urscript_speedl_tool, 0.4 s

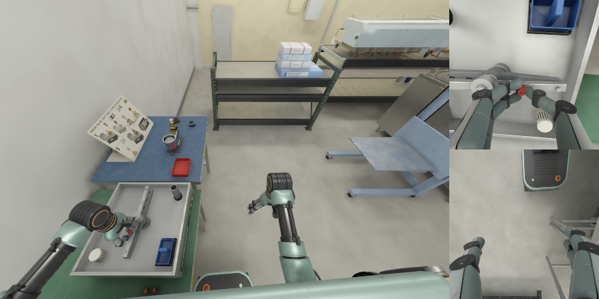R 191 708 278, 0 100 0, -100 0 -7, 126, tips 0 -75 146, 12 74 147, -12 74 147. L -386 686 170, 0 100 4, 0 4 -100, 3, tips 0 9 144, 12 -11 146, -12 -11 145. Base. Camera 1662, 0 74 68, 100 0 0

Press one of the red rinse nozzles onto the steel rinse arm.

speedl(in_tool([0.002, -0.001, -0.001, 0.00, 0.00, 0.00]), a=5) # right
rq_move(0) # right
set_thumb([0.000, 0.000, 0.000]) # right
set_index([0.000, 0.000, 0.000]) # right
set_middle([0.000, 0.000, 0.000]) # right
speedl(in_tool([0.002, 0.002, 0.019, 0.00, 0.00, 0.00]), a=5) # left
rq_move(255) # left
set_thumb([0.000, -0.010, -0.005]) # left
set_index([0.000, 0.003, -0.003]) # left
set_middle([0.000, 0.009, -0.002]) # left
set_base([0.000, 0.000, 0.000])
